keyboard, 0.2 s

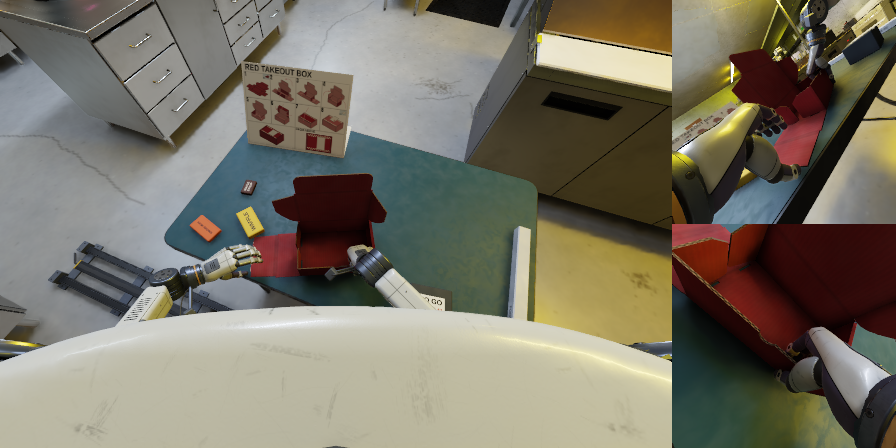R 62 795 255, 4 98 -18, -19 19 96, 0, tips 16 39 124, 21 52 125, 5 51 123, -12 48 121, -27 50 109. L -267 772 260, 54 79 29, -70 61 -38, 62, tips 15 -9 124, 21 -85 125, 4 -86 126, -12 -87 121, -28 -88 109. Base. Head 0 62. Camera 1563, 0 88 47, 100 0 0

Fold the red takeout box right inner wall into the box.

R> r43 w3 index 0 1 0 middle 1 0 -1 L> s4
